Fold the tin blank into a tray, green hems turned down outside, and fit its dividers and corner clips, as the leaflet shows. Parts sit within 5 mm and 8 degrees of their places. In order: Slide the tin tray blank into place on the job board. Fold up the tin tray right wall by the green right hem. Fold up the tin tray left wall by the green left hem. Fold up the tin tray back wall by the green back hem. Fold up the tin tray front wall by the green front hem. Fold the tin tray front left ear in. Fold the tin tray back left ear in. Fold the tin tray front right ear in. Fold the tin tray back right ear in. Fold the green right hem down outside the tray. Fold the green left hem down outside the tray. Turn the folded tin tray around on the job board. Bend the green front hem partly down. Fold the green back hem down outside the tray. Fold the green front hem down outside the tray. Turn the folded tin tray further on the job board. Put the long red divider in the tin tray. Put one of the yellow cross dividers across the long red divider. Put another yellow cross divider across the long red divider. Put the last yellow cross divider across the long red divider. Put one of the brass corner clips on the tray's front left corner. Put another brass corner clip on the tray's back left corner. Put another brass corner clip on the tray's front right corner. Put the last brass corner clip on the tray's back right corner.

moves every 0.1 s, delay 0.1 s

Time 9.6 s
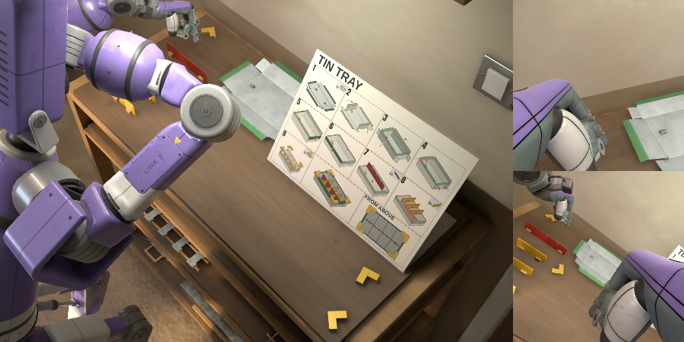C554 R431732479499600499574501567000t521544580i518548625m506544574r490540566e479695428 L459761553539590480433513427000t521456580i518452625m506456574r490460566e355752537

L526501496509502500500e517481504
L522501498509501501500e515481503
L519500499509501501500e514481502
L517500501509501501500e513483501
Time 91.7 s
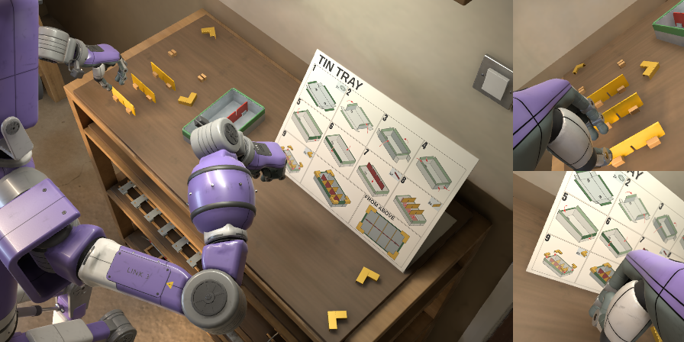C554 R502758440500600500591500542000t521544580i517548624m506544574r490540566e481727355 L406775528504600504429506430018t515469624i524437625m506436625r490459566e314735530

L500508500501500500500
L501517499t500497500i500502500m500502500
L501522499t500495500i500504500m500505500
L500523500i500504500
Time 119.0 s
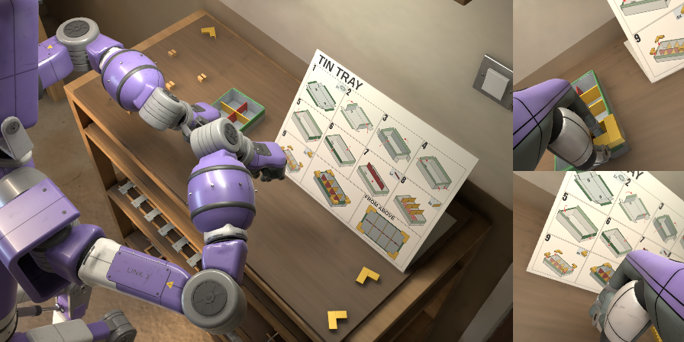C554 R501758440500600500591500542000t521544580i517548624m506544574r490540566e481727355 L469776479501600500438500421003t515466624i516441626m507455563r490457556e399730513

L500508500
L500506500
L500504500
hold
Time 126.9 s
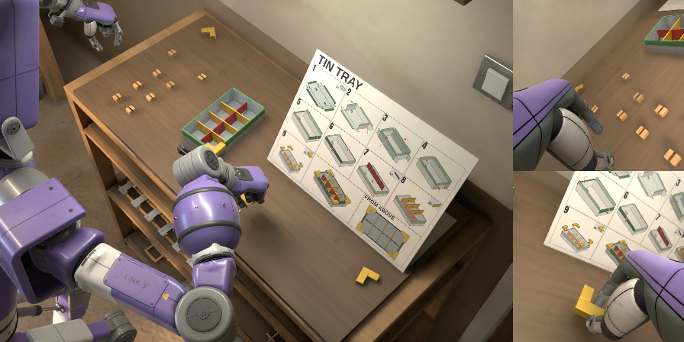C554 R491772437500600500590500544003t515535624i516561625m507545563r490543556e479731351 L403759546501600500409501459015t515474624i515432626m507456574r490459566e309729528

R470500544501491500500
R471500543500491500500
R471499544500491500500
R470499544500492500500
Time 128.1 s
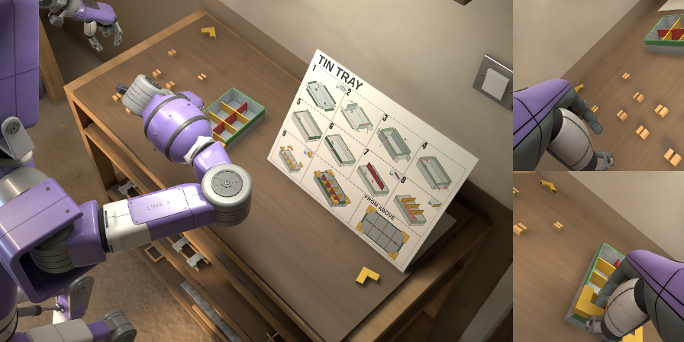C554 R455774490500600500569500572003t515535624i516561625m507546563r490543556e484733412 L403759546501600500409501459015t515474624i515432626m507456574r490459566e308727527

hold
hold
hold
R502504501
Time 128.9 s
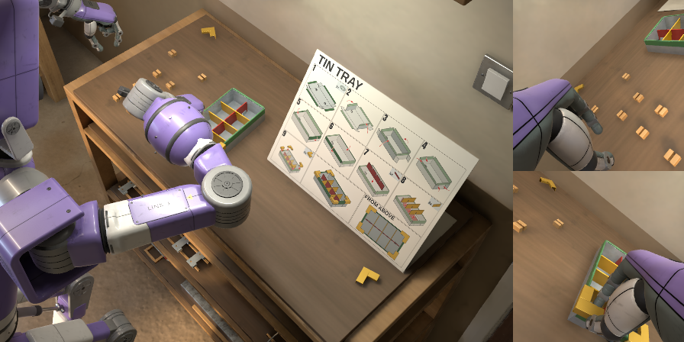C554 R456777490500600501570499572003t515535624i516561625m507546563r490543556e484734411 L403759546501600500409501459015t515474624i515432626m507456574r490459566e308727527

R501506500
R500503500
hold
hold
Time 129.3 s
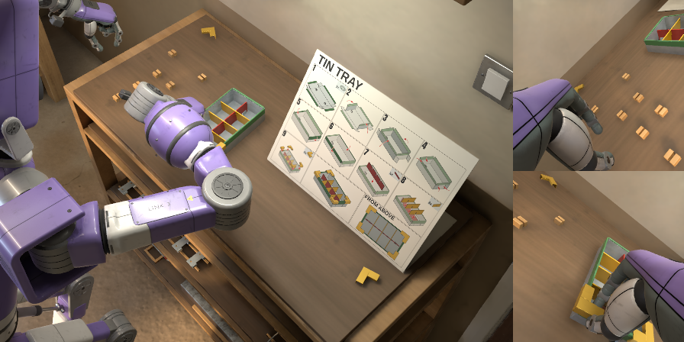C554 R456779490500600501570499572003t515535624i516561625m507546563r490543556e484735411 L403759546501600500409501459015t515474624i515432626m507456574r490459566e308727527

Rt501506499i501495499 L509503509498493498500t500503500i500497499
Rt500499500i500499500 L518506519497486495500
Ri500501500 L521508522496483493500i500498500
Rt500498500i500501500 L521507522496483492500
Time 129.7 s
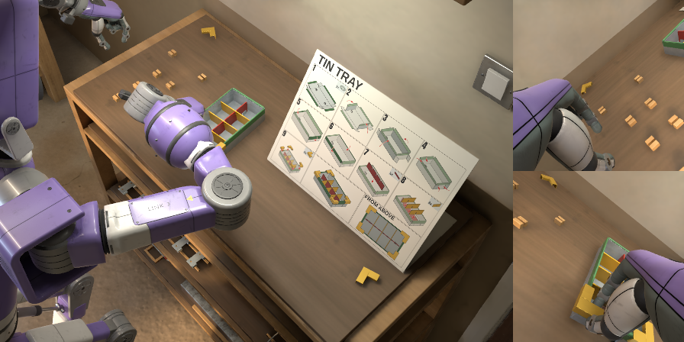C554 R456779490500600501570499572005t515534625i516561625m507546563r490543556e484736411 L409760551506600497415503447019t515477624i515429625m507456574r490459566e311728529

Rt500498500i500502500 L520507521497483493500
Rt500498500i500503500 L520507521497483493500
Rt500497500m500500501 L520507521497483493500
R501498500t500497500m500499505r500498505 L520507521497484493500
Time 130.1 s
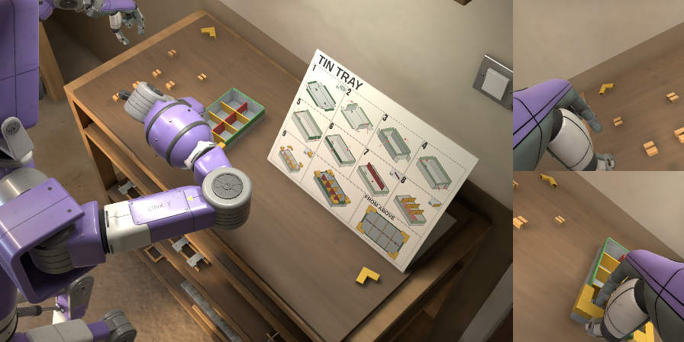C554 R456779490500600501570499572008t515531625i516564625m507546563r490543556e484736411 L418763560518598494433507426020t515477624i515429626m507456574r490459566e318730532

R503483497t500495500i499503500m500499506r500497506 L521507521497484493500
R507469492500502500500m500500506r500498508 L521507521497483493500e520503505
R518473480499504500500m500500503 L520507521497483493500e522501505
R529483468499507500500m499500502r500500504 L520507521497483493500
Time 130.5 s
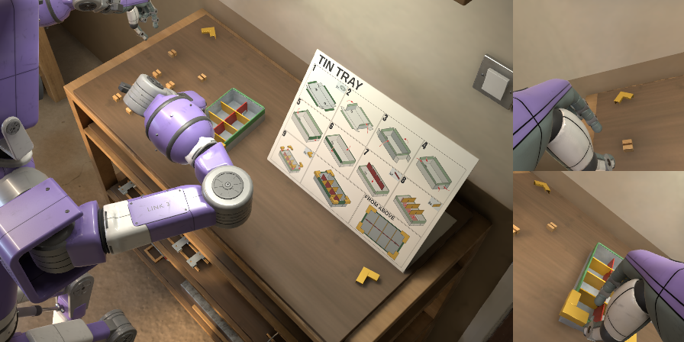C554 R458771488501600501571499570014t515526625i515568625m507545569r490540563e484732410 L428766570529596494454509412020t515477624i515429626m507456574r490459566e327732534

R534490462500508501500m499500502 L521507521497483493500
R534491463500507500500 L521506520497483493500
R533491463499507500500m500500502 L520507520497483493500
R534491463499508500500m500500502 L520508521497483493500
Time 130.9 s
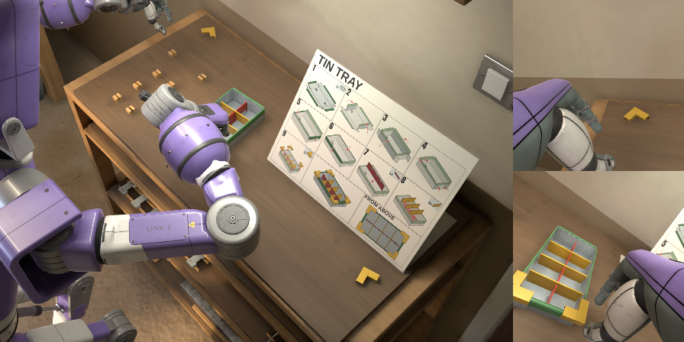C554 R473766472500600500578499562015t515526625i515568625m506544571r490540566e488730392 L437769579540592498479507403020t515477624i515429626m507456574r490459566e338734536

R534491463500508500500 L521508521497483493500
R534491462500508500500m500500502 L521508520497483493500
R534491463499508500500 L520512519497484493500
R535491463499508500500m500499501 L518516518497486494500
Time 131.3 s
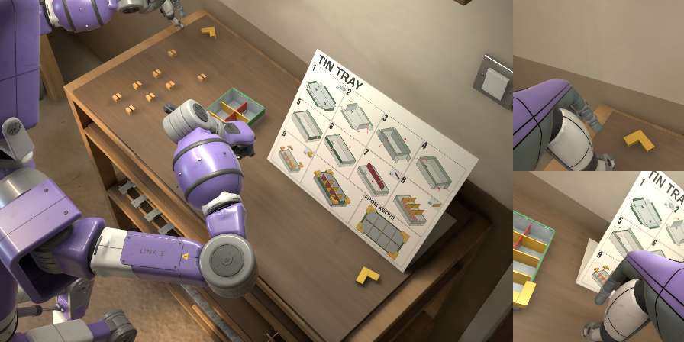C554 R487762455500600500585500552015t515526625i515568625m506544573r490540566e486729372 L447773588549587505505502400020t515477624i515429626m507456574r490459566e351737535

R533491464500508500500e488495464 L511512510499492497500e519501497
R531492465500507500500 L503504503500497499500e505498499
R520494477500505500500
hold
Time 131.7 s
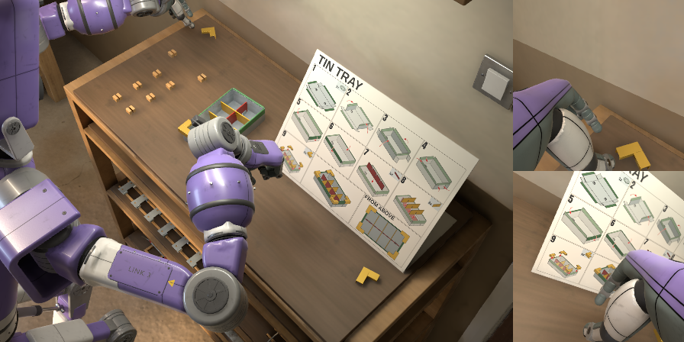C554 R501758440500600500591500542014t515526625i515568625m506543574r490540566e481727356 L451777592552585508515500401020t515477624i515429626m507456574r490459566e359738534

hold
hold
hold
hold
L517511503
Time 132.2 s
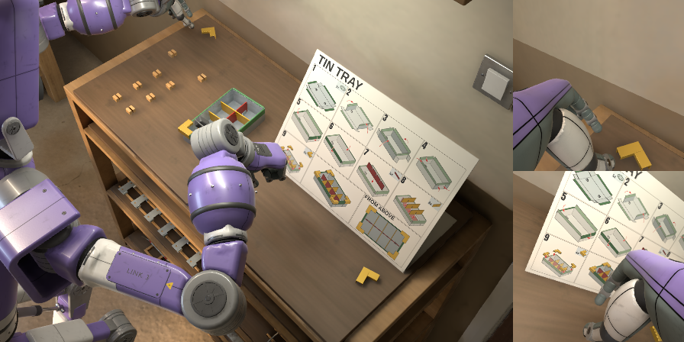C554 R502758439500600500591500542014t515526625i515568625m506543574r490540566e481727355 L450777592552585508515500401020t515477624i515429626m507456574r490459566e359739534

L531522505t500497500i500504500
L527528502t500495500i500506500
L512524501t500495500i500506500
L503515501t500495500i500506500
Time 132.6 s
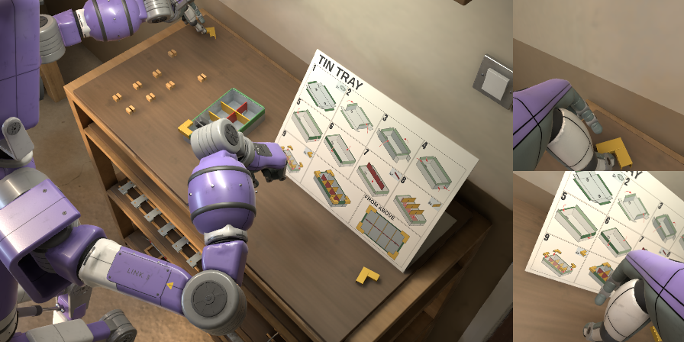C554 R502758439500600500591500542014t515526625i515568625m506543574r490540566e481727355 L459784593552585508515500401016t515475624i515432626m507456574r490459566e370742531

Lt500496500i500506500
Lt500496500i501506500
L500501499t500496500i501507500
Lt500496500i501507500
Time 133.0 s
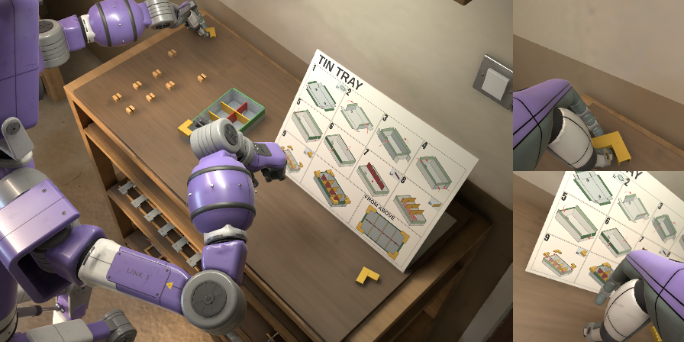C554 R502758439500600500591500542014t515526625i515568625m506543574r490540566e481727355 L460788594552585508515500401007t515470624i516439626m507456574r490459566e372744530

Lt499498499i500504498
L500498500t500494498i501508497m500500499r500500499
L497486500t501489496i502511495m500500497r500500497
L496470497t500491497i501508497
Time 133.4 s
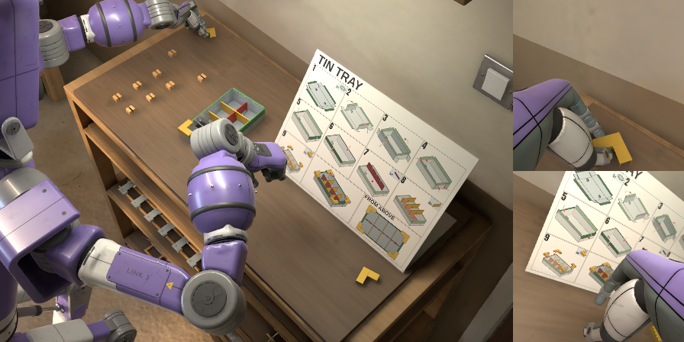C554 R502758439500600500591500542014t515526625i515568625m506543574r490540566e481727355 L460788593552585508515500401005t515469624i516442626m507456574r490459566e372744530

L500465487500504499500t500495499i500505499m500500497r500500497e488483507
L508469475500508500500m500500497r500500497
L516480464500512500500t501495499i501506498m500500497
L523493456500515500500t501495499m500500497r500499498
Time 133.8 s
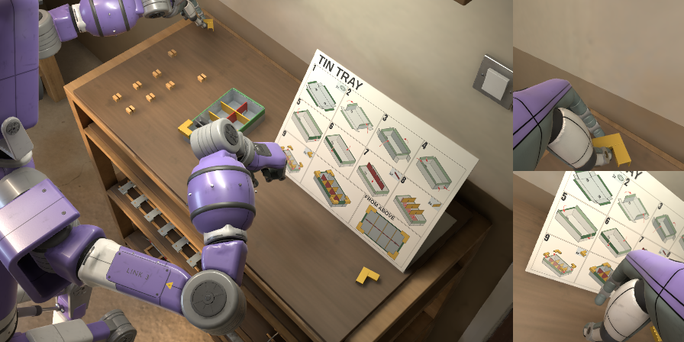C554 R502758439500600500591500542014t515526625i515568625m506543574r490540566e481727355 L461774588553585505510500400005t515469624i516442626m507456570r490459561e367738532

L525499454500516500500
L526499454500516500500i501505499r500499499e506500498
L526499453500516500500e508500497
L526499453500516500500e511501496
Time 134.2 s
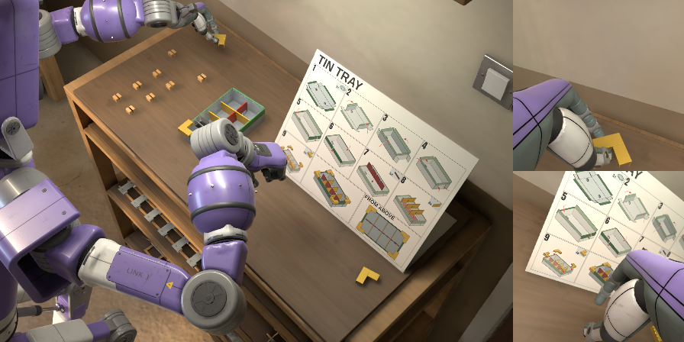C554 R502758439500600500591500542014t515526625i515568625m506543574r490540566e481727355 L471772568553585493487501401005t515469624i516442626m507456567r490458560e368738532

L526500453500515500500e513501495
L526499454500516500500e515499495
L526498453500516500500e517501493
L525499454500515500500e517500492
